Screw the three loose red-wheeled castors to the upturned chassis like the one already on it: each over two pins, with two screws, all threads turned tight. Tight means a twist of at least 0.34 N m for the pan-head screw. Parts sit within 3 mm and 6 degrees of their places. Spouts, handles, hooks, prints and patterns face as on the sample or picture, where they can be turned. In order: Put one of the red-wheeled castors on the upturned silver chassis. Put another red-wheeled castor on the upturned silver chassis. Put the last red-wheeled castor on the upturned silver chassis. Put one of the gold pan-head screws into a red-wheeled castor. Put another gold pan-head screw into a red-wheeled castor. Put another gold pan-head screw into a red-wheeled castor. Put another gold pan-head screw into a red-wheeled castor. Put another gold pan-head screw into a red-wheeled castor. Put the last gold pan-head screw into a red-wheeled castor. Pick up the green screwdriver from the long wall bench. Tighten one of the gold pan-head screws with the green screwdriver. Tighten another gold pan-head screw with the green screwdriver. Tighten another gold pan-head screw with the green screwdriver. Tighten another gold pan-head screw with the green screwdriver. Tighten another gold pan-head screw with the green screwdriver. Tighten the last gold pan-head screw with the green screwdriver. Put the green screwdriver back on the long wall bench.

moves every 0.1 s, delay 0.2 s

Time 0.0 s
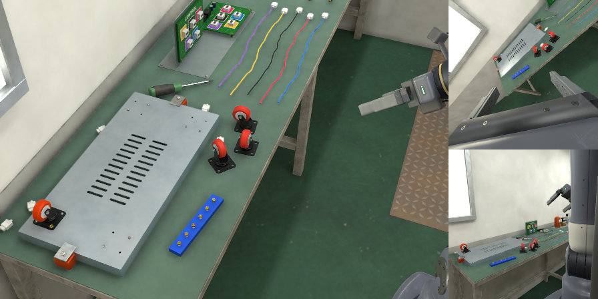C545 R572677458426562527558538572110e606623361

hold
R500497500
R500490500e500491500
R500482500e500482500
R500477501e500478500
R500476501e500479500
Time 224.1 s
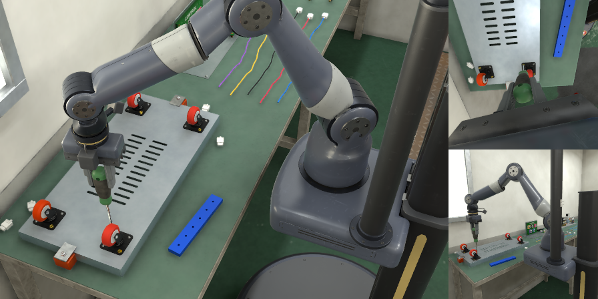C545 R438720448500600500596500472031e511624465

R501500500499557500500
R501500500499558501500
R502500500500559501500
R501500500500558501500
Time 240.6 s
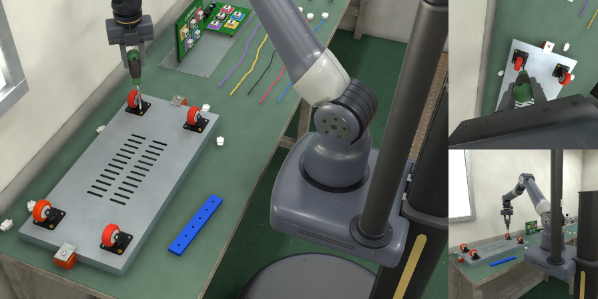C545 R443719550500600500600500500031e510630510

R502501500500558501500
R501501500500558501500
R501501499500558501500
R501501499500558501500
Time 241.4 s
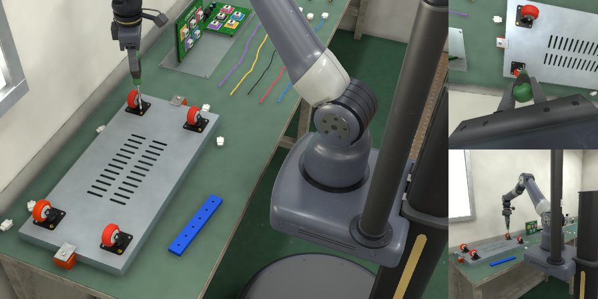C545 R444719549500600500484500401031e511630510

R500501499500558501500
R500501500500558501500
R500501500500558501500
R500501500500557501500
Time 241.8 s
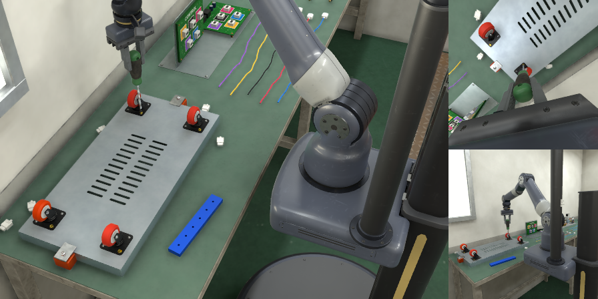C545 R443719549500600500420500440031e511630510

R500501500500558501500
R500500500500559501500
R500501500500559501500
R500501500500554501500
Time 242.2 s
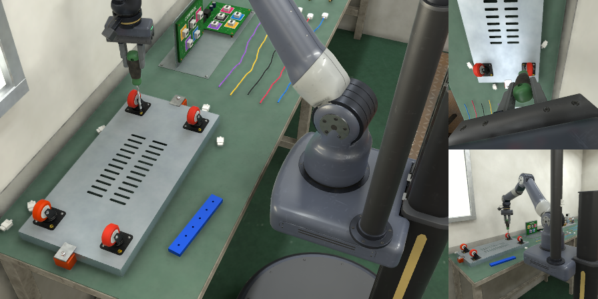C545 R443719549500600500403500522031e510630510

R500501500500534501500
hold
hold
hold
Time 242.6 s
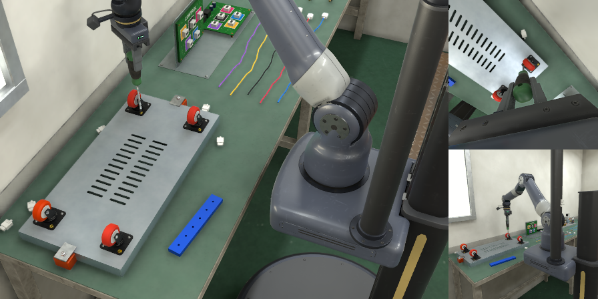C545 R443719549500600500443500582031e510631510

R501497500500495500500
R501494500500487500500
R501494500500469501500
R502497500500453501500
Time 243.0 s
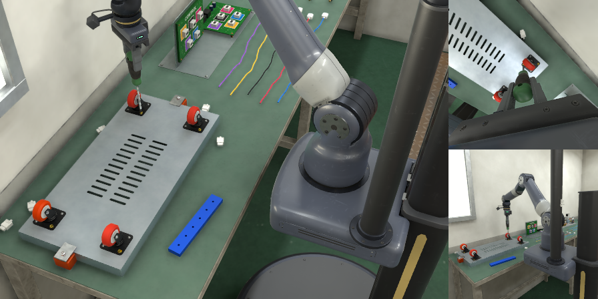C545 R443719549500600500439500579031e511630510

R502498500500446500500
R502499500501444500500
R501499499501444500500
R501499499500444500500
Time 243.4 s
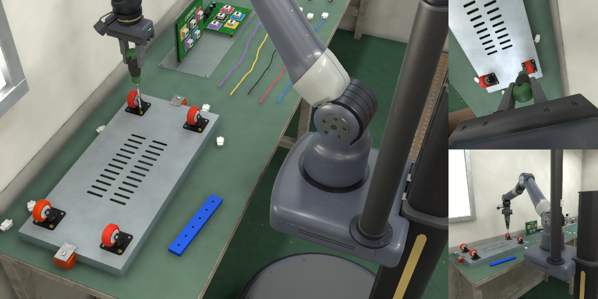C545 R443718549500600500402500521031e511630509

R502499500500444500500
R502499501500443500500
R501499501501444500500
R501499500501442500500
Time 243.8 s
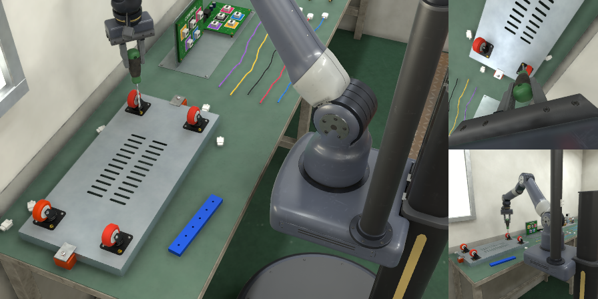C545 R443718549500600500414499449031e511630509

R502499500500443500500
R501499500500443499500
R501499501501444500500
R501499500500444500500
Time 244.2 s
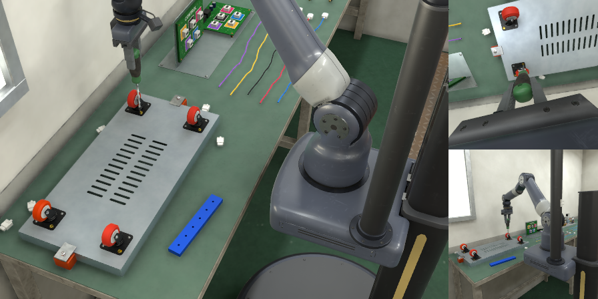C545 R443718549500600500482500402031e511630510

R501499500500443500500
R501499500500443500500
R501499500500444500500
R500499500501444500500
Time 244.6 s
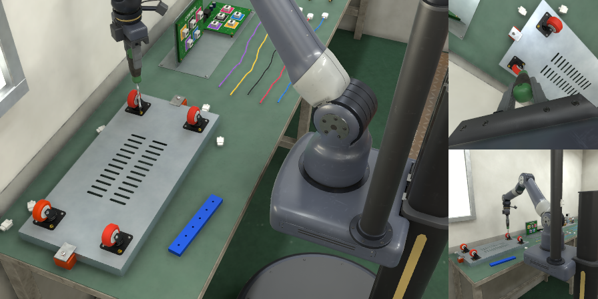C545 R443718550500600500570500429031e511630510

R500499500501443500500
R501499500500444500500
R501499500500444500500
R501500499500447500500
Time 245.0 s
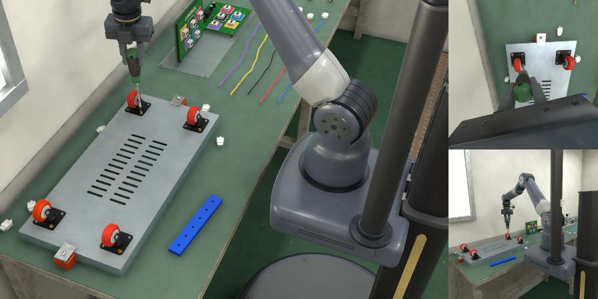C545 R443718550500600500600500506031e511630510

R501502499500466500500
R501505500500493501500
R501504500500523501500
R501501500500546501500
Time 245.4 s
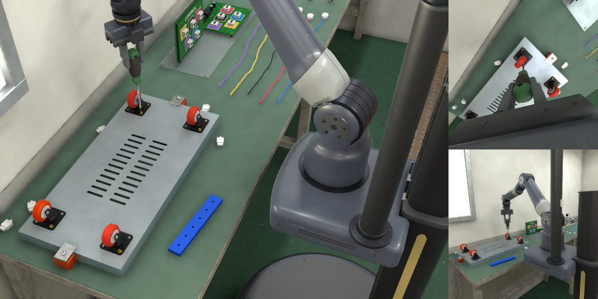C545 R443719550500600500578500562031e510630510

R501501500500555500500
R501501500499557501500
R502501500500557501500
R501501499500557501500
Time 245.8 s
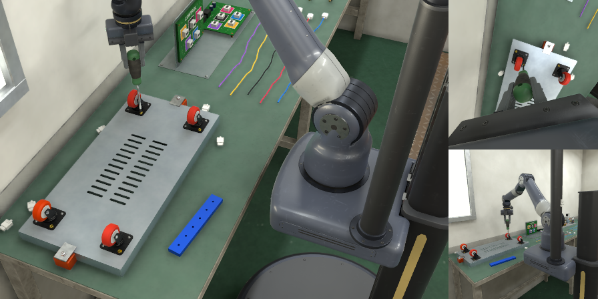C545 R443719550500600500599500510031e510631510

R501501499500558501500
R501501500499558501500
R501501500499558501500
R500501499500558501500
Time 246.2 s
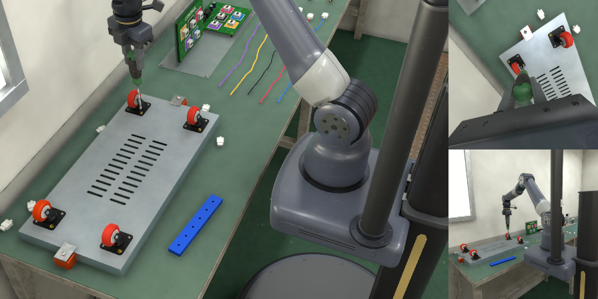C545 R443719550500600501565500424031e511630510

R500501499500558501500
R500501500500557501500
R500501500499558501500
R500501500500557501500
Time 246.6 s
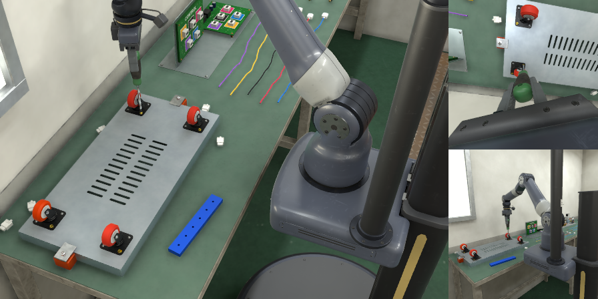C545 R443719549500600500483500402031e511630510

R500501499500558501500
R500501499500558501500
R500501500500558501500
R500501500500557501500
